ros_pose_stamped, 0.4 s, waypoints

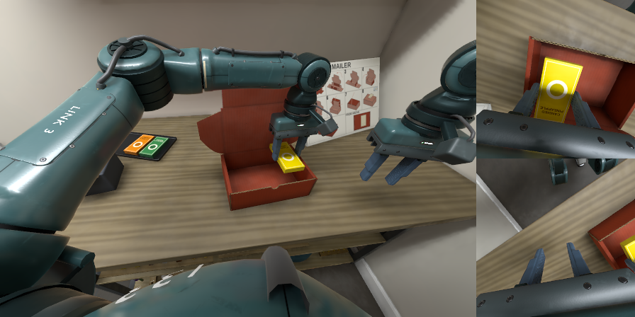R 396 -230 145, 1 1 -100, 1 100 1, 40. L 474 -45 109, 0 0 -100, -41 91 0, 56. Base. Head 12 42. Camera 111 17 401, 73 16 -67, 21 -98 0
right_pose: {position: {x: 0.3957, y: -0.2299, z: 0.1455}, orientation: {x: 0.004, y: 1.000, z: 0.006, w: 0.005}}
right_gripper: {position: 0.0399}
left_pose: {position: {x: 0.4742, y: -0.0448, z: 0.1088}, orientation: {x: 0.208, y: -0.978, z: -0.002, w: 0.002}}
left_gripper: {position: 0.0558}
base: {forward: 0.0000, left: 0.0000, turn_left: 0.000}
head: {pan: 0.211, tilt: 0.734}

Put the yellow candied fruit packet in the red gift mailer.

right_pose: {position: {x: 0.3956, y: -0.2296, z: 0.1456}, orientation: {x: 0.004, y: 1.000, z: 0.006, w: 0.005}}
left_pose: {position: {x: 0.4760, y: -0.0429, z: 0.0814}, orientation: {x: 0.208, y: -0.978, z: 0.002, w: 0.002}}
left_gripper: {position: 0.0542}
base: {forward: 0.0000, left: 0.0001, turn_left: 0.000}
head: {pan: 0.210, tilt: 0.732}
